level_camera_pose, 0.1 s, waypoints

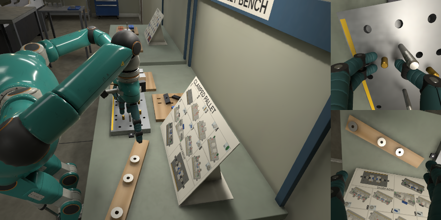R -89 403 520, 0 100 0, -40 0 92, 126, tips 0 -75 146, 12 74 147, -12 74 147. L -208 615 1005, 0 100 1, 100 0 -4, 30, tips 0 24 146, 12 -23 147, -12 -23 147. Base. Camera 663, 2 56 83, 100 -3 0
R478601380500600500460500592126t500500500i500500500m500500500 L448654501500600501600500496030t500500500i500500500m500500500 B500500500

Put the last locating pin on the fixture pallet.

L448651501500600501600500497030
